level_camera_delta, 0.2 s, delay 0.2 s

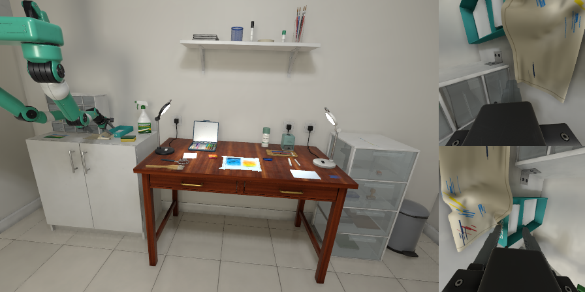R -792 411 1544, 7 65 75, 6 -76 65, 45. L -960 426 1562, 6 67 74, -6 74 -67, 0. Base. Camera 517, 1 31 95, 100 -4 0

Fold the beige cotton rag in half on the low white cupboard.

R501521507488500501500 L501520507488500501501 B500500500
